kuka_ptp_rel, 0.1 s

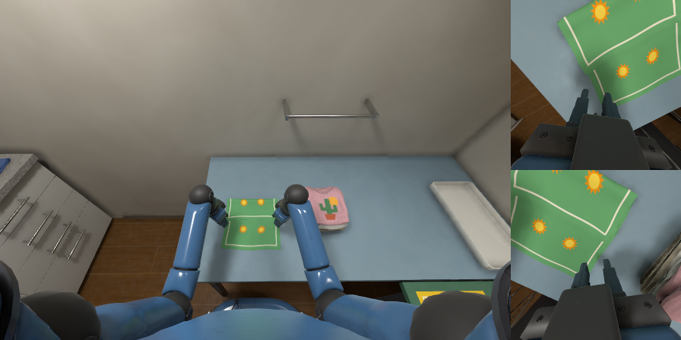R joints -13 3 103 7 -103 -24, 452 -104 75, 4 13 -99, 62 -78 -8, 28. L joints -6 2 104 10 -103 -29, 451 140 74, 3 -17 -99, -61 -78 11, 28. Torso joints 737. Base. Head 0 52. Camera 106 0 856, 62 0 -78, 0 -100 0

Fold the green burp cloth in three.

R: PTP_REL {A1 -0.64, A2 -0.71, A3 0.76, A4 -0.52, A5 -0.10, A6 -3.12}
L: PTP_REL {A1 -0.83, A2 -0.79, A3 0.95, A4 -0.83, A5 -0.07, A6 -3.27}
